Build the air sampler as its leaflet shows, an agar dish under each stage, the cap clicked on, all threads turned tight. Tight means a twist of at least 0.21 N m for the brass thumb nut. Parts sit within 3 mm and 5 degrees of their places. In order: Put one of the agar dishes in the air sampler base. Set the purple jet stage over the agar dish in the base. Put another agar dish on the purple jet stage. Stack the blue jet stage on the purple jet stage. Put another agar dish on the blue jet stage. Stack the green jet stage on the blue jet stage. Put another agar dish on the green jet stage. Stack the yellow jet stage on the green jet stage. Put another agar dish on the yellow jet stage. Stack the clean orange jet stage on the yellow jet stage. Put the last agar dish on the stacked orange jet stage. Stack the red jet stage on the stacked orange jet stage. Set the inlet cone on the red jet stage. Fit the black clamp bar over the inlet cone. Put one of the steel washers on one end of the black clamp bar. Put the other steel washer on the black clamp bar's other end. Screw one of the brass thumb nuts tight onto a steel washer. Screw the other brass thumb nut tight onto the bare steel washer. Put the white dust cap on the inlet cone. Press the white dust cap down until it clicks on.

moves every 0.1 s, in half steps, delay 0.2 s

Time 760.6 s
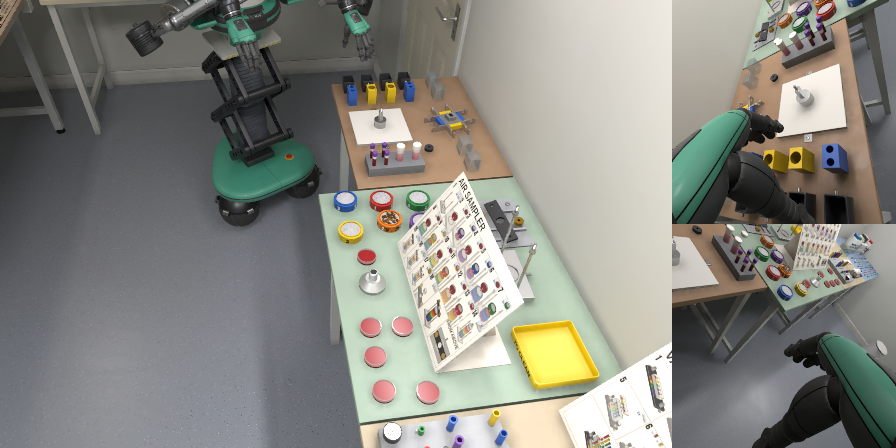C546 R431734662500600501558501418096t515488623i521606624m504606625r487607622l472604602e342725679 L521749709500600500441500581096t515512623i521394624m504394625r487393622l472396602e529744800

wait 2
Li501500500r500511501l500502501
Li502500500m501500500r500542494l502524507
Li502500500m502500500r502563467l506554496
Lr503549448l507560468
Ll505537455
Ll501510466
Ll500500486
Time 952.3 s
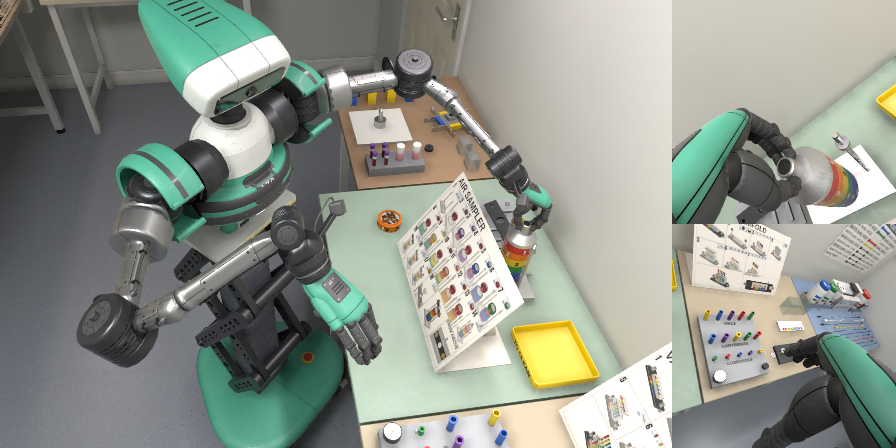C546 R508696375499600501580501440096t515488623i521606624m504606625r487607622l472604602e417688369 L625744485500600500400500491017t516472624i523439625m506441625r489457555l478458550e551680552

L500500500t500501500i500499500m500499500
L500496502t500501500i500498500m500498500
L501478508t500502500i500498500m500497500
L503462520498498498500t500502500i500497500m500497500
L505460548495498495500t500507500i500491500m500489500r500502504l501501503e481492549
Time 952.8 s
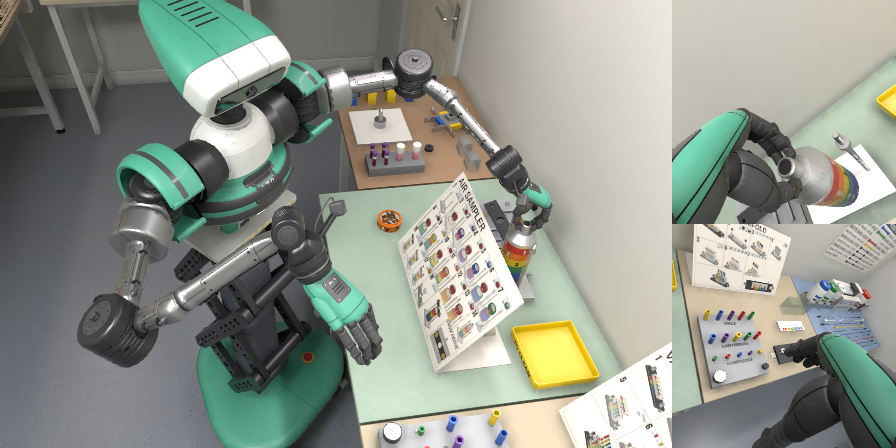C546 R508697375499600501580501440096t515488623i521606624m504606625r487607622l472604602e417688369 L625743486500600500400500491021t515474624i524438625m506439625r489457555l478458550e551680552

L505468574491498491500t500512500i500486500m500484500l500501503e470498573
L507482594488496488500t500512500i500485500m500484500r500502507l501502506e460510587
L509494604488494488500t500507500r500500504l500501503
L509510606488494488500r500500504
L509524602488494488500l500500502
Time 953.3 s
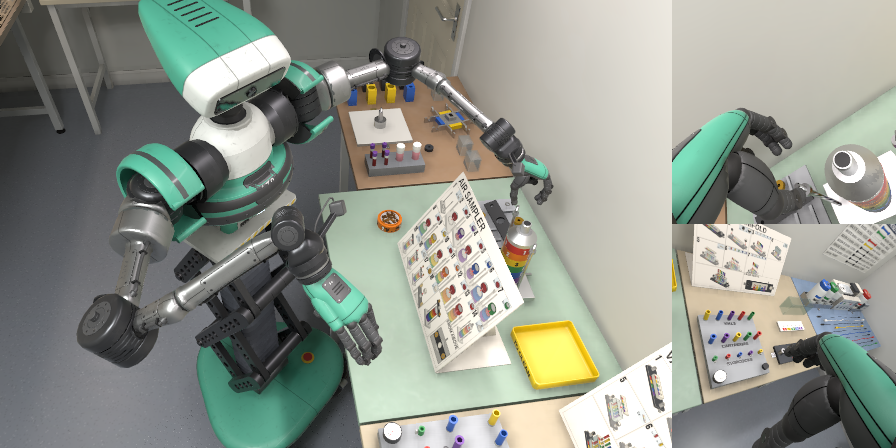C546 R508696375499600501580501440096t515488623i521606624m504606625r487607622l472604602e417688369 L627735503508599493401507488051t515487625i524421626m506421625r490459561l478460555e545679567

L507542594488496488500r500500502
L506560584490496489500r500500502
L506576570493496491500l501500501
L504588554493496495500r500501501l501500501
L501598538495496497500l501500501
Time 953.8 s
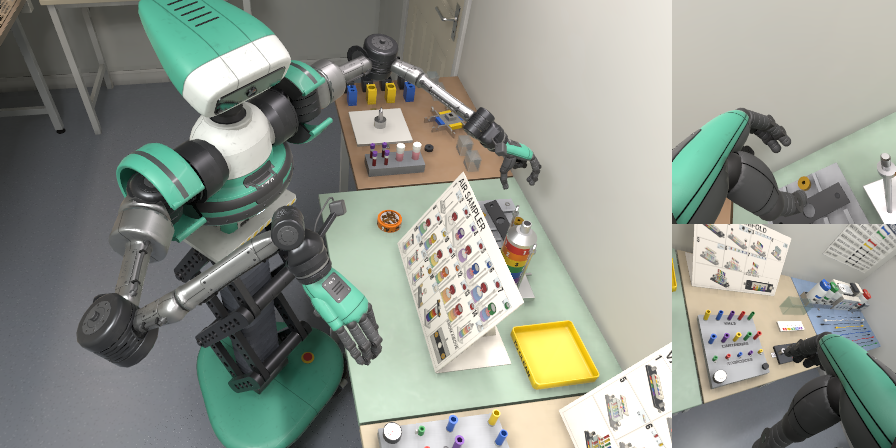C546 R508696376499600501580501440096t515488623i521606624m504606625r487607622l472604602e417688369 L629744526518597484403516483054t515488625i524419625m506419625r490459565l478460558e532686584

L501602524497498496500
L500594512
L499584504
L498566500
L498546500
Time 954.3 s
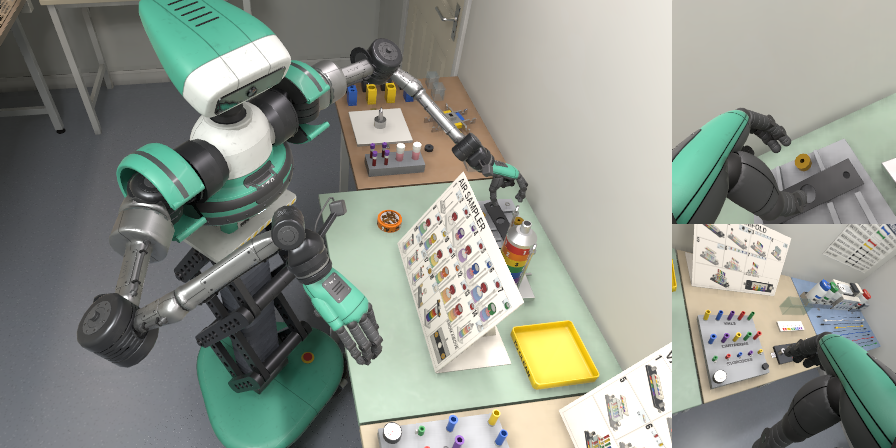C546 R508696375499600501580501440096t515488623i521606624m504606625r487607622l472604602e417688369 L630772536522596481404519481054t515488625i524419625m506419625r490460566l479460559e533689583

L500524500
L500506500
hold
hold
hold
